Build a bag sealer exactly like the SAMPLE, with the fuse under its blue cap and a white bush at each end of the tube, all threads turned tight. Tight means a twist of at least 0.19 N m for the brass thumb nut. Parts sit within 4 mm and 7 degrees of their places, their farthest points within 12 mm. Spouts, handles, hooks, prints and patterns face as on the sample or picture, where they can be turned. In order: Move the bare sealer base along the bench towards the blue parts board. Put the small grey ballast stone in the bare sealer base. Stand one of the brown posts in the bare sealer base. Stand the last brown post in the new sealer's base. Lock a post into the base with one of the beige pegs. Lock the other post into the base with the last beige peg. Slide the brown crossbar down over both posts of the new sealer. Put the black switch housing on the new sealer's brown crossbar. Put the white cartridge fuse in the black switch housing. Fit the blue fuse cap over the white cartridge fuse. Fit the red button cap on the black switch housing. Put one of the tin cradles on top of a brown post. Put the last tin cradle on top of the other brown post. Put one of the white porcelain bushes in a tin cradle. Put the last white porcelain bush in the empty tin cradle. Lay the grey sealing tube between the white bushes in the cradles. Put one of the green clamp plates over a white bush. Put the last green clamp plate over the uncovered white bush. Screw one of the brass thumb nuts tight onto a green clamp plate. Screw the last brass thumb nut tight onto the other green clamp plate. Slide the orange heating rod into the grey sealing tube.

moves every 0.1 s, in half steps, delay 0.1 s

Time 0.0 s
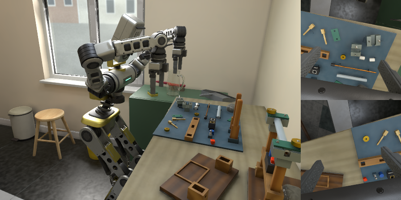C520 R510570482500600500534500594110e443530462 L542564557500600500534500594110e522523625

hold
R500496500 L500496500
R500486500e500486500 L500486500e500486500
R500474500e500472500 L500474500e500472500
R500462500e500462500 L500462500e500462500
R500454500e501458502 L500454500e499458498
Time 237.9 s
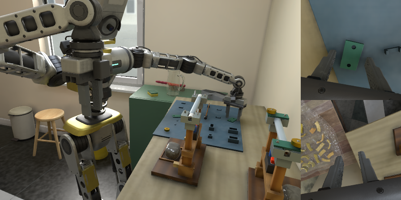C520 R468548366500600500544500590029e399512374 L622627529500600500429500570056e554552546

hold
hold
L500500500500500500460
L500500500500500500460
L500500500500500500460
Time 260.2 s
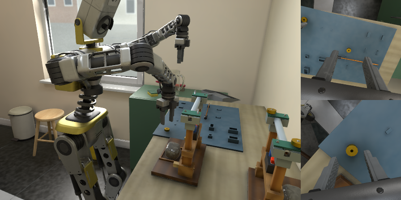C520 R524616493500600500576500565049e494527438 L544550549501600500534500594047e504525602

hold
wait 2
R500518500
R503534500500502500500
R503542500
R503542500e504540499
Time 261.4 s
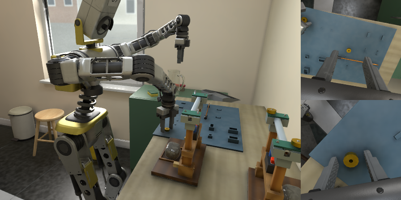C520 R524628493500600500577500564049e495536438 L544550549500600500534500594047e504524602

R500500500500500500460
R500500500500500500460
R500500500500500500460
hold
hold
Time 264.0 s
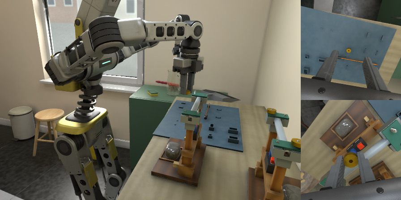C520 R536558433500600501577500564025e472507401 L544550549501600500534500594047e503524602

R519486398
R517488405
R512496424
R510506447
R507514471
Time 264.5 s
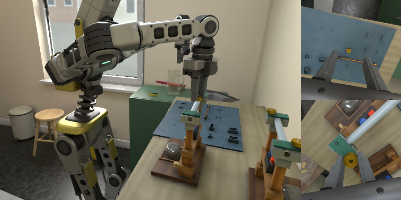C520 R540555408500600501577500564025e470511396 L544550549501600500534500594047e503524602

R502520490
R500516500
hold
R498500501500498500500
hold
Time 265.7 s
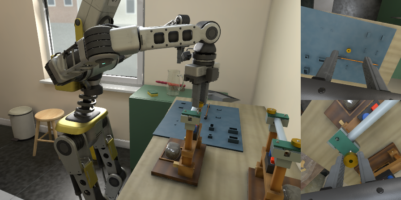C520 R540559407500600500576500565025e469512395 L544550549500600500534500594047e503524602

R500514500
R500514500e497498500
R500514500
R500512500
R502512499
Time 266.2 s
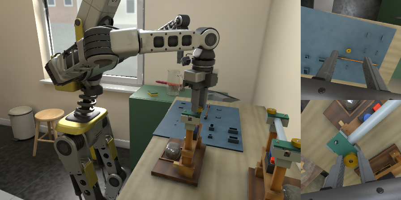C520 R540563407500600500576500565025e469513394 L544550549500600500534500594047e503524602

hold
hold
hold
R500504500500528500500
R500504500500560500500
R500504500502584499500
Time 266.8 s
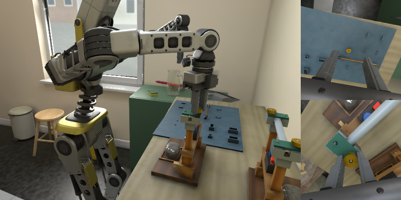C520 R540564407500600500581500558025e469513394 L544550549501600500534500594047e503524602

R500504500502600499500
R500504500500608500500e497486505
R500506500500610500500
R500506500500610500500
R500506500500610500500
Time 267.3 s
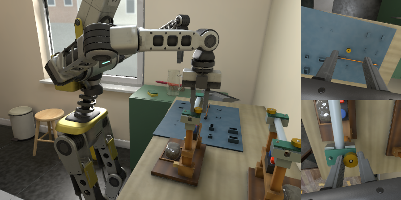C520 R540564407500600500596500470025e468510395 L544550550501600500534500594047e503524602

R500506500500610500500e499486508
R500506500500610500500
R500506500500610500500
R500506500502610499500e500502497
R500506500502610499500
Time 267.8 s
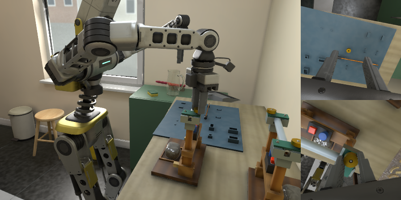C520 R540564407500600500523500403025e468507397 L544550550501600500534500594047e503524602

R501506502500610500500e502504499
R501506502500610500500
R501506502502610499500
R501506502502610499500e500504497
R501506502500610500500
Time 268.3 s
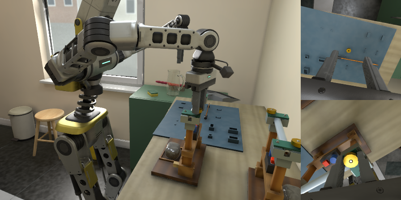C520 R540564406500600500421500438025e468508397 L544550549501600500534500594047e503524602

R501506502503610500500e499502498
R501504502502610499500
R501504502500610500500e498498501
R501504502500610500500e502508496
R501504502502610499500
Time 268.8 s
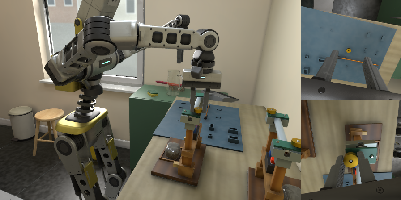C520 R540564406500600500404500527025e468507397 L544550549501600500534500594047e503524602

R501504502502608499500
R501502502502592499500
R501502502502572499500
R501502502500540500500
R501502502500514500500
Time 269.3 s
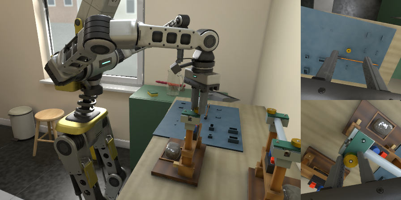C520 R540564406500600500461500592025e468506398 L544550549501600500534500594047e503524602

hold
hold
R501502502502456499510
R501502502500412500500
R500502500500394500500
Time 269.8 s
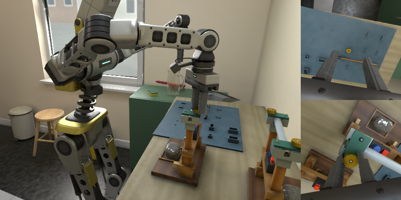C520 R540564407500600500455500589031e468506398 L544550549501600500534500594047e503524602

R500500500500392500500
R500498500500392500500
R500498500500392500500
R502500499500392500500
R500502500500392500500e499506496
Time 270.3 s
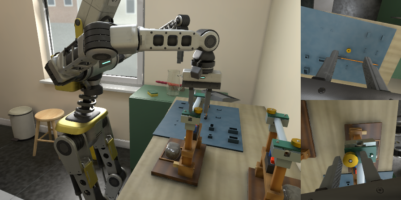C520 R540564407500600500400500508035e469510395 L544550549500600500534500594047e503524602

R500500500499390498500
R500498500499390498500
R500500500500392500500
R500502500500392500500
R500500500500392500500
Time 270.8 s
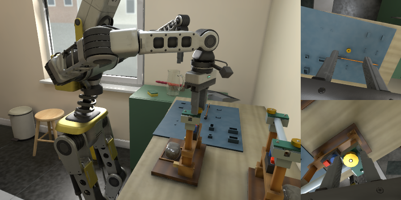C520 R540564407500600500451500413035e469514393 L544550549500600500534500594047e503524602

R500500500498392501500
R500500500497392500500
R500500500500390500500e499504498
R500500500500390500500
R501500502500392500500
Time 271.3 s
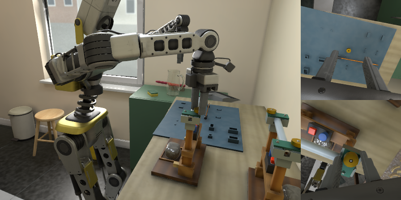C520 R540564407500600500541500409035e469516393 L544550550500600500534500594047e503524602

R500500500500392500500
R500500500500392500500
R500500500500390500500
R500500500500390500500
R500500500498392501500e500502500
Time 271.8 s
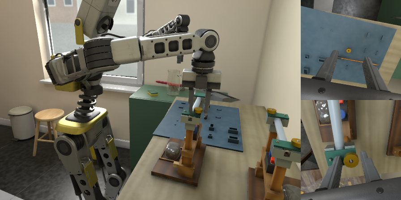C520 R540564407500600500599500489035e470519392 L544550549500600500534500594047e503524602

R499502498498392501500
R500500500500392500500
R500500500500392500500
R500500500500394500500
R500500500500404500500
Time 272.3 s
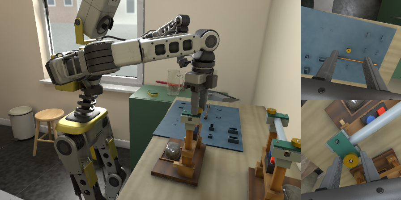C520 R540564407500600500552500586035e470521392 L544550549500600500534500594047e503524602

R500500500500440500500
R500500500
hold
hold
R500500500500542500465e497490503
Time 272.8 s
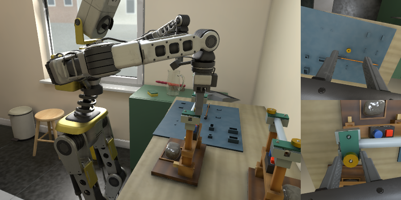C520 R540564407500600500518500598035e470521391 L544550549500600500534500594047e503524602

R500500500500584500500
R500500500500602500500
R501500502500606500500
R501500502500608500500
R500500500502604499500
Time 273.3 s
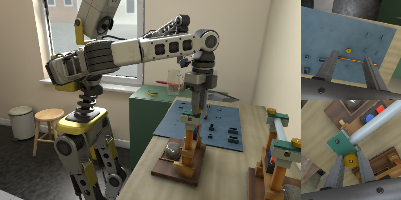C520 R540564407500600500578500562025e470520392 L544550549500600500534500594047e503524602

R500500500502578499500
R500502500500550500500
R501502502500538500500
R500502500500536500500
R500502500502536499500e497492500
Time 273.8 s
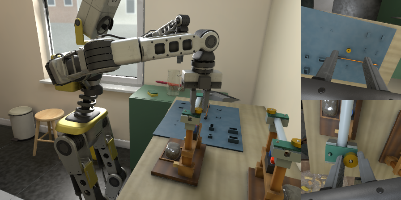C520 R540564407500600500600500500025e470519392 L544550549501600500534500594047e503524602

R500502500502540499500
R500502500500566500500
R501502502500588500500
R501502502502576499500
R500502500502552499500
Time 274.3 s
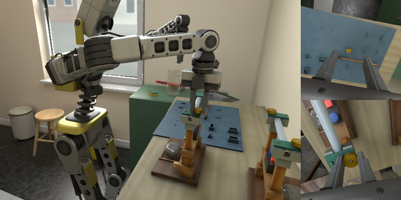C520 R540564407500600500585500447025e470517393 L544550549500600500534500594047e503524602

R500502500502538499500
R501502502500536500500
R501502502500536500500
R500502500502540499500
R500502500502566499500
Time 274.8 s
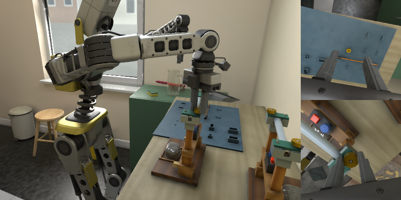C520 R540564407500600499556500417025e470517393 L544550549500600500534500594047e503524602

R501502502502594499500e497488503
R501502502500606500500
R501502502500608500500
R501502502502608499500
R500502500502602499500
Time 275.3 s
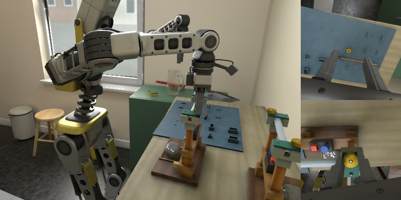C520 R540564407500600500466499406025e469514394 L544550549501600500534500594047e503524602

R501502502502578499500
R501502502502552499500
R501502502500538500500e495490504
R501502502500536500500
R501502502502536499500
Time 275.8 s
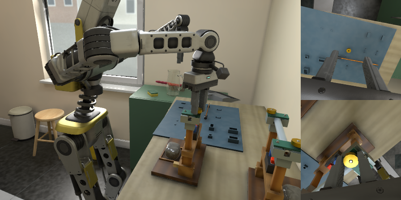C520 R540564406500600500421500439025e469512394 L544550549501600500534500594047e503524602

R501502502502540499500
R501502502502566499500
R501502502502594499500
R501502502500606500500
R501502502500608500500
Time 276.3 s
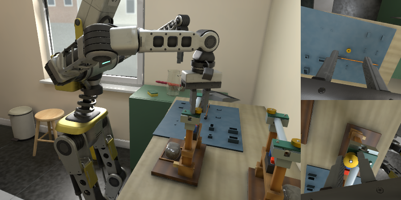C520 R540564406500600500400500503025e469510395 L544550549501600500534500594047e503524602

R501502502502608499500
R501502502502608499500e496484508
R501502502500604500500
R501502502500592500500
R501502502502556499500
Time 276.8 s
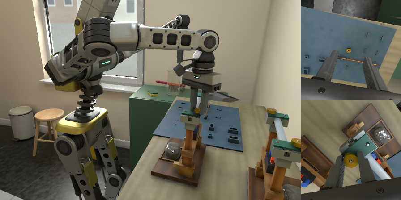C520 R540564407500600500441500581025e469507397 L544550549501600500534500594047e503524602

R501502502502520499500
hold
hold
R501502502500456500510
R501502502500412500500
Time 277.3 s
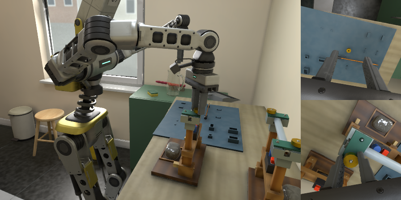C520 R540564407500600500464500593025e468507398 L544550549501600500534500594047e503524602

R500500497500396500500
R500498497499392498500
R500498500499390498500
R500498500500392500500
R500500500500392500500e502506496
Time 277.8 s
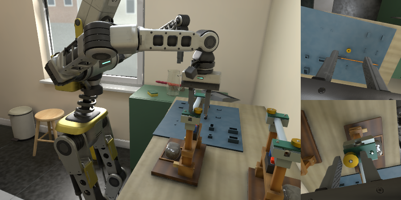C520 R540564407500600500403500525035e469510395 L544550549501600500534500594047e503524602

R500502500500392500500
R500500500500392500500
R500500500500390500500
R500500500500390500500
R500500500499392498500
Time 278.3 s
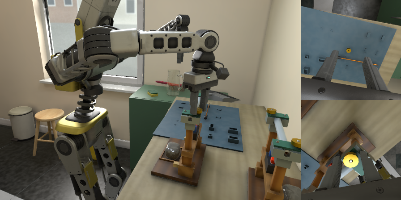C520 R540564407500600500429500429035e469513394 L544550549501600500534500594047e503524602

R500500500499392498500
R500500500498392501500
R500500500498392501500e503504500
R500500500500390500500
R500500500500390500500
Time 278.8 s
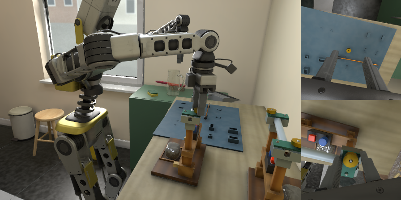C520 R540564407500600500524500403035e469516393 L544550549500600500534500594047e503524602

R500502500500392500500
R500500500500392500500
R500500500500392500500
R500500500500392500500e500502500
R500500500500390500500
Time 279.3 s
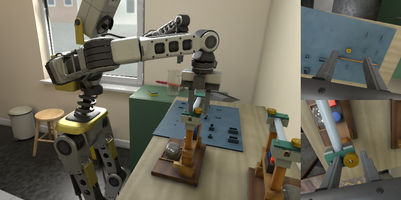C520 R540564407500600500596500472035e470519392 L544550549500600500534500594047e503524602

R500498500499390498500
R500500500499392498500
R500502500498392501500
R500500500498392501500
R500500500500394500500
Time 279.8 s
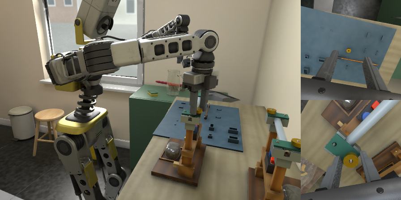C520 R540564407500600500566500576035e470521391 L544550549500600500534500594047e503524602

R500500500500404500500
R500500500500440500500
hold
hold
hold
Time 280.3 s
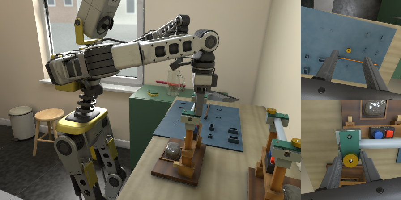C520 R540564407500600500514499599035e470522391 L544550549500600500534500594047e503524602

R500500500500544500464e500490503
R500502500500586500500
R500500500500604500500
R500502500500608500500
R501502502500608500500
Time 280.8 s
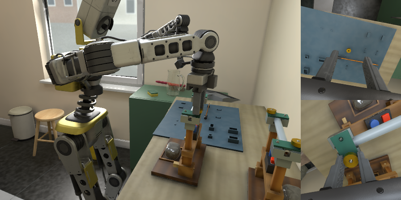C520 R540564407500600500570500571025e470520392 L544550549500600500534500594047e503524602

R501502502502608499500
R500502500502608499500e496488501
R500502500502610499500
R501502502502610499500
R501502502502608499500
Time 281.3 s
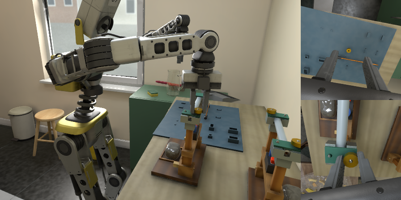C520 R540564406500600500599500486025e470518392 L544550549501600500534500594047e503524602

R501502502502608499500
R501502502502608499500
R501502502502608499500e497488503
R501502502502610499500
R501502502502610499500
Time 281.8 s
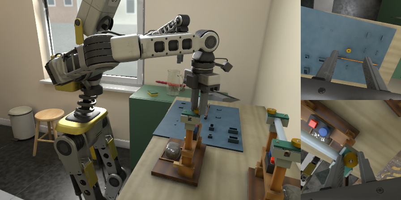C520 R540564406500600499539500408025e469516393 L544550549501600500534500594047e503524602

R501502502502608499500
R501502502502608499500
R501502502502608499500
R501502502502608499500e495486504
R501502502502610499500
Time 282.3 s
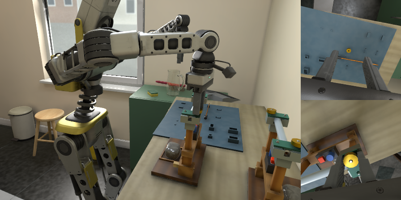C520 R540564407500600500440500420025e469514394 L544550549501600500534500594047e503524602

R501502502500610500500
R501504502500608500500
R501502502502608499500
R500502500502608499500
R500502500500608500500
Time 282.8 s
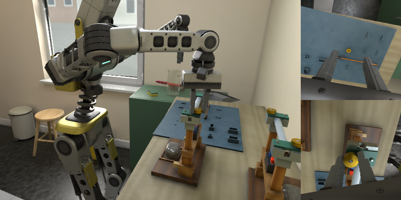C520 R540565407500600500401500511025e469511395 L544550549501600500534500594047e503524602

R501504502500608500500e499484511
R501502502500606500500
R500502500502596499500
R500502500502560499500
hold
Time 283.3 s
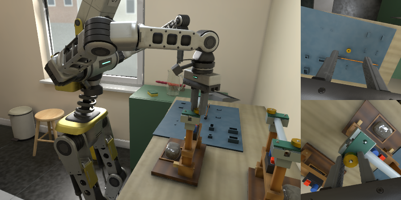C520 R540565407500600500455500589025e468507397 L544550549500600500534500594047e503524602

hold
R501502502500500500500
hold
R500502500500492500510
R500502500500456500500
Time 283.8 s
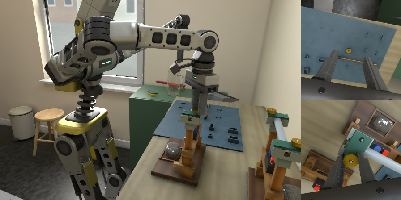C520 R540565407500600500463500593025e468507397 L544550549501600500534500594047e503524602

R500502500500418500500
R502500499500398500500
R502498499500392500500
R500498500500392500500
R499498498499392498500
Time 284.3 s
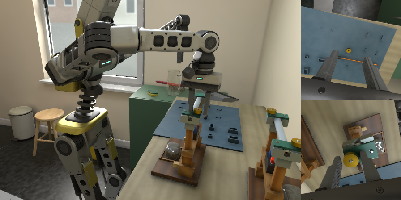C520 R540565407500600500406500535035e469510396 L544550549500600500534500594047e503524602

R500500500499392498500e500506494
R500500500500392500500
R500500500500392500500
R500502500498392501500
R500500500500390500500
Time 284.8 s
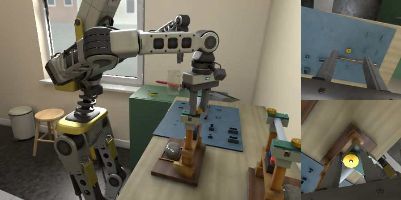C520 R540565407500600500422500437035e469513394 L544550549501600500534500594047e503524602

R500500500500390500500
R500500500499392498500e500504497
R500500500499392498500
R500500500500392500500
R500500500500390500500
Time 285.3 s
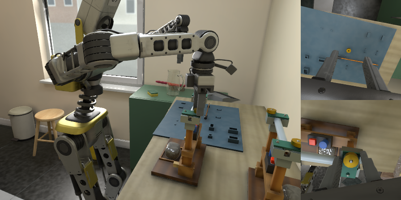C520 R540565407500600500514500401035e469515393 L544550550500600500534500594047e503524602

R500500500500390500500
R500500500498392501500
R500500500498392501500
R500500500500392500500e499502498
R500500500500392500500
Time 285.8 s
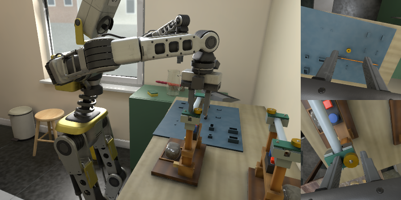C520 R540565407500600500593500462035e470518392 L544550549500600500534500594047e503524602

R500500500500390500500
R500502500500390500500
R500500500500392500500
R500500500500392500500
R500500500500392500500
